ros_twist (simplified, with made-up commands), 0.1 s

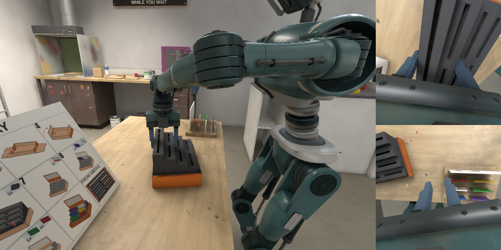R 382 -163 239, 29 4 -96, 16 -99 1, 26. L 482 103 96, -2 1 -100, -99 -17 1, 69. Base. Camera 372 702 399, 4 -93 -36, -100 -5 2

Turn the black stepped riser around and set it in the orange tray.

right_twist: {linear: {x: 0.000, y: 0.000, z: 0.000}, angular: {x: 0.00, y: 0.00, z: 0.00}}
right_gripper: {position: 0.026}
left_twist: {linear: {x: -0.026, y: -0.140, z: -0.020}, angular: {x: -0.02, y: -0.01, z: -0.22}}
left_gripper: {position: 0.058}
cmd_vel: {linear: {x: 0.000, y: 0.000}, angular: {z: 0.00}}
